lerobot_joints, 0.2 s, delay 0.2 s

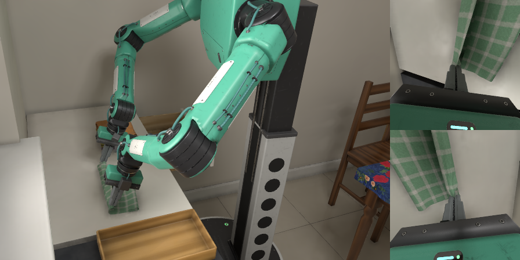R joints 56 26 -106 96 28 -63 -1, 510 -78 828, 37 3 -93, 93 6 37, 1. L joints 55 38 -107 102 26 -61 4, 491 173 827, 36 2 -93, -93 -6 -36, 1. Torso joints 838. Base. Camera 524 1142 1633, -25 -84 -49, -97 25 7
{"right_j1.pos": 55.5, "right_j2.pos": 26.4, "right_j3.pos": -105.9, "right_j4.pos": 96.0, "right_j5.pos": 28.3, "right_j6.pos": -63.3, "right_j7.pos": -0.7, "right_grip.pos": 1, "left_j1.pos": 55.2, "left_j2.pos": 37.8, "left_j3.pos": -107.0, "left_j4.pos": 102.3, "left_j5.pos": 26.4, "left_j6.pos": -61.5, "left_j7.pos": 4.1, "left_grip.pos": 1, "t1.pos": 838.1, "forward.pos": 0.0, "left.pos": 0.0, "turn_left.pos": 0.0}

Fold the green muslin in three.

{"right_j1.pos": 52.9, "right_j2.pos": 27.2, "right_j3.pos": -106.7, "right_j4.pos": 98.4, "right_j5.pos": 20.2, "right_j6.pos": -64.8, "right_j7.pos": 3.9, "right_grip.pos": 1, "left_j1.pos": 52.0, "left_j2.pos": 38.3, "left_j3.pos": -107.4, "left_j4.pos": 104.5, "left_j5.pos": 17.7, "left_j6.pos": -63.6, "left_j7.pos": 8.9, "left_grip.pos": 1, "t1.pos": 838.1, "forward.pos": 0.0, "left.pos": 0.0, "turn_left.pos": 0.0}
